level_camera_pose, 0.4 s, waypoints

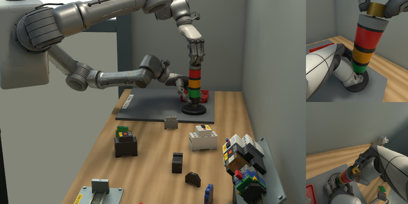R 169 426 1794, 0 100 1, 44 1 -90, 20, tips 16 32 134, 25 68 135, 6 68 135, -11 65 132. L 168 591 1793, 49 72 -50, -71 -1 -71, 40, tips 14 -24 133, 25 -79 135, 7 -81 136, -11 -73 132. Base. Camera 656, 0 32 95, 100 1 0
R542606699500600501544501410020t500500500i500500500m500500500r500500500 L542648698549572450429499429040t500500500i500500500m500500500r500500500 B500500500

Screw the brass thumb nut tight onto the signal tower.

R542606699500600500511500401005t501516495i498491497m500496498 L542649699549572451430499429026t501462487i497526492m499516495
